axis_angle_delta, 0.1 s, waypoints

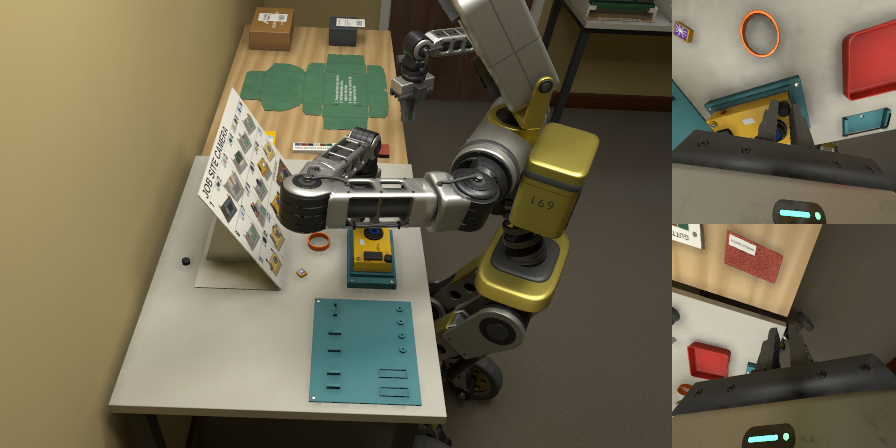R 360 -272 123, 0 0 -100, -50 -87 0, 14. L 304 132 74, -1 0 -100, -2 -100 0, 17. Base. Camera -104 1038 942, 34 -66 -67, -87 -49 4

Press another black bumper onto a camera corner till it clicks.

right position: -0.1 0.0 0.0; rotation: 0.64 -0.16 -0.75 0.8
left position: 0.0 0.0 -0.4; rotation: 0.53 -0.78 -0.32 0.4; gripper: 0.0
base: 0.0 0.0 0.0
